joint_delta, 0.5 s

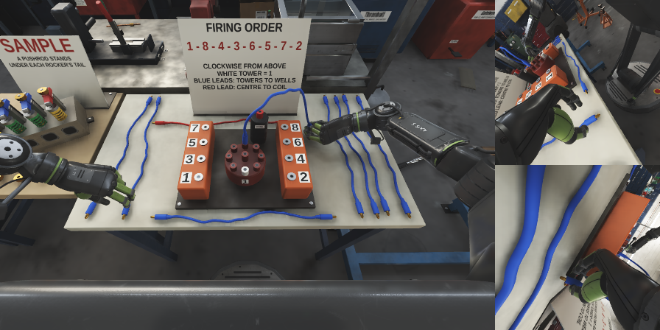R joints 59 45 -76 57 -37 62 -6, 589 -219 894, 72 57 -40, -69 67 -27, 10, tips 14 32 124, 25 55 126, 7 57 125, -9 40 60, -21 40 54. L joints 70 91 -93 112 122 -59 -85, 303 345 923, 0 -1 -100, -2 100 -1, 40, tips 15 -20 124, 24 -74 125, 6 -75 125, -10 -40 66, -22 -39 60. Torso joints 474. Base. Head 0 57. Camera 92 1 1429, 54 0 -84, 0 -100 0

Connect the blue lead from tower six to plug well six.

R509529507544511508526490t508546474i493475487m498479487r499503497l500501498 L500501500501500500500500t500500500i499499500m500500500r500500500l500500500 B500500500
